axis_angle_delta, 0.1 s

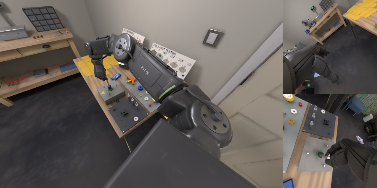R 642 -281 175, 36 -29 -89, -69 56 -46, 1, tips 12 30 103, 20 47 105, 5 41 101, -9 34 54, -18 33 48. L 502 202 341, 0 0 -100, -100 0 0, 81, tips 13 10 103, 18 -89 104, 3 -90 105, -11 -90 102, -24 -88 86. Base. Head -48 49. Camera 108 -58 594, 44 -49 -75, -74 -67 0

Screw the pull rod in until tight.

right position: 0.0 0.0 0.0; rotation: 0.02 0.08 -1.00 1.0; gripper: 0.0; thumb: 0.5 2.9 -1.5; index: -0.4 -1.7 -0.8; middle: -0.1 -0.7 -0.4; ring: 0.0 0.0 -0.2; little: 0.1 0.1 -0.2
left position: 0.0 0.0 0.0; rotation: -0.65 -0.76 -0.06 0.1
base: 0.0 0.0 0.0
head: 0.1 0.0
